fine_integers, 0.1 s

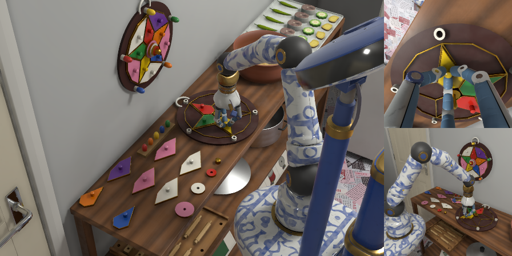R 470 -167 874, -1 -1 -100, 92 38 -1, 8, tips 0 -12 147, 11 6 146, -10 6 146. Base. Camera -392 997 2179, 48 -55 -68, -75 -66 0
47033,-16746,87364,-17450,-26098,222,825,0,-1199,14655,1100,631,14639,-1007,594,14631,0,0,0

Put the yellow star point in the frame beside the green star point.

47040,-16748,87437,-17450,-26091,226,1023,0,-1347,14655,1254,734,14639,-1066,622,14615,-8,7,0
